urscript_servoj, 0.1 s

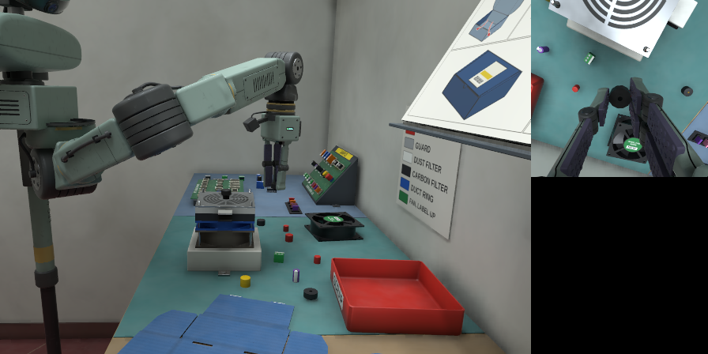R joints 51 109 -71 101 -66 104 -149, 681 27 166, -1 0 -100, -42 91 1, 24. Torso joints 566. Base. Camera 592 -880 366, 7 98 -21, 100 -6 3
servoj([0.8924, 1.9003, -1.2376, 1.7633, -1.1583, 1.8219, -2.5979])
rq_move(203)
set_torso([0.566])
set_base([0.000, 0.000, 0.0000])

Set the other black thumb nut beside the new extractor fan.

servoj([0.8459, 1.8882, -1.3507, 1.6755, -1.2275, 1.7421, -2.3784])
rq_move(221)
